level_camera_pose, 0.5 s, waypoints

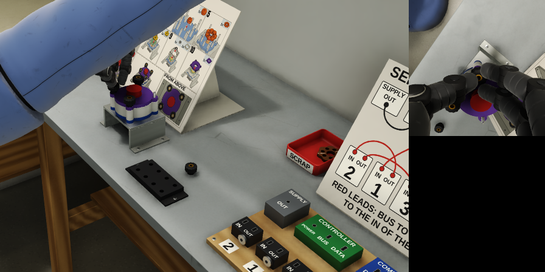R -159 697 1228, 0 100 0, 28 0 96, 1, tips 0 -10 173, 15 14 177, -15 13 177. Camera 832, 3 56 83, 100 -5 0
R460674557500600500528500596001t500500500i500500500m500500500

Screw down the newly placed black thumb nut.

R461674557500600500443499582017t500490504i500506501m500507501
